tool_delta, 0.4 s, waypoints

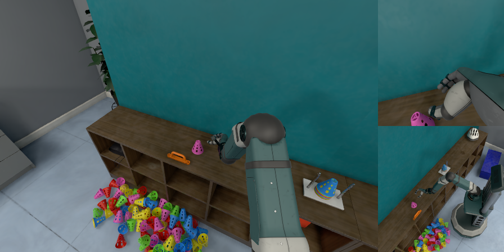R 136 688 695, -56 56 61, 73 0 68, 46, tips 15 17 124, 21 77 126, 4 77 125. Base. Camera 834, 0 65 76, 100 0 0

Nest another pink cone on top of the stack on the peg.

R510477567508500495501t500499500i500500500m500500500 B500500500
